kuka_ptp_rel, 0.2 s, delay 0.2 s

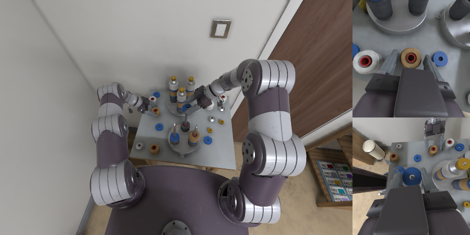R joints -5 30 23 87 -126 -60 47, 456 3 257, -14 69 -71, 98 19 -1, 51. L joints 21 80 3 62 -127 -60 40, 558 215 49, 12 -69 -71, -98 -17 0, 71. Torso joints 795. Base. Camera 14 9 838, 54 6 -84, 12 -99 0

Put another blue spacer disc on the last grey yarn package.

R: PTP_REL {A1 0.01, A2 3.04, A3 1.40, A4 -1.29, A5 1.63, A6 1.75, A7 -3.08}
R: GRIP(43.0)
L: PTP_REL {A1 -0.03, A2 0.62, A3 -0.05, A4 -0.57, A5 0.01, A6 0.01, A7 0.02}
